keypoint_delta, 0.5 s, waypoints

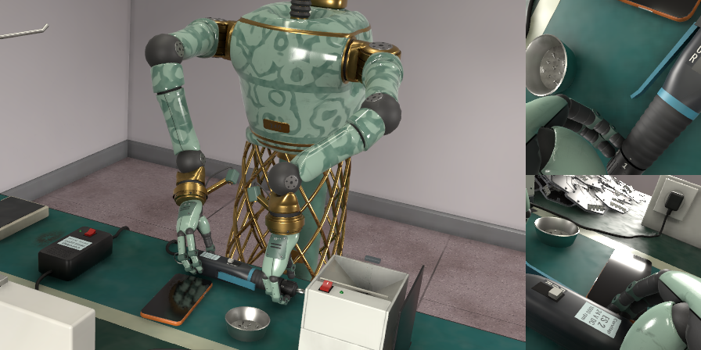R -53 606 1178, 42 88 -21, -39 -4 -92, 44, tips 13 11 105, 18 68 105, 4 68 105. L 95 602 1106, 38 82 43, 33 -56 76, 31, tips 13 -17 104, 18 -61 106, 4 -61 105. Camera 628, 3 34 94, 100 -9 0

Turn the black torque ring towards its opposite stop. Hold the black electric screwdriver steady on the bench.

R500501500491498479509500521t500507500i500493500m500493500 L501503501493512484507488517t500498500i500506500m500508500
